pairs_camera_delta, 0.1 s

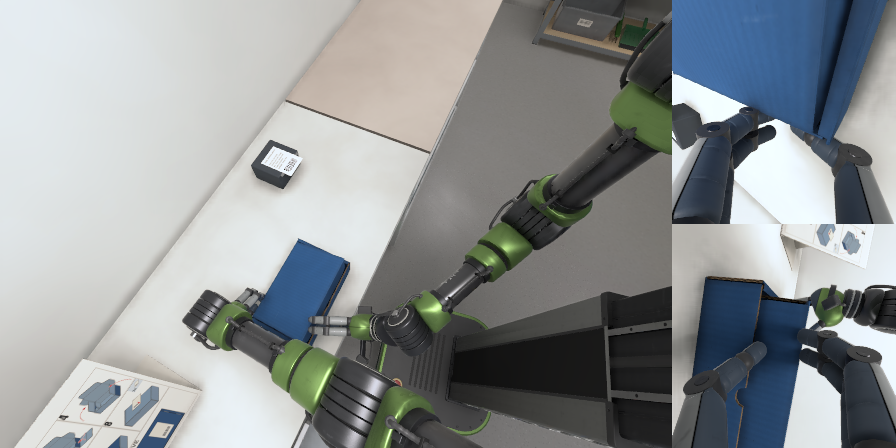R -43 245 763, -94 6 32, -33 -27 -91, 32, tips 0 -27 146, 12 22 146, -12 23 146. L -217 212 842, 24 -13 96, -36 91 21, 13, tips 0 15 145, 12 -15 146, -12 -15 146. Base. Camera 903, -4 -42 -91

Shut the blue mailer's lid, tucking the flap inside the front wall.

R: position x=-2 y=-2 z=+1 rotation rx=-2.3 ry=+8.6 rz=-1.4 grip=-2 thumb thumb_x=+0 thumb_y=+2 thumb_z=+0 index index_x=+0 index_y=+6 index_z=+3 middle middle_x=+0 middle_y=-6 middle_z=-1 | L: position x=+5 y=+3 z=+0 rotation rx=-0.1 ry=+0.9 rz=+0.6 thumb thumb_x=+0 thumb_y=-1 thumb_z=+0 index index_x=+0 index_y=+0 index_z=+0 middle middle_x=+0 middle_y=+0 middle_z=+0 | base forward=+0 left=+0 turn_left=+0.0
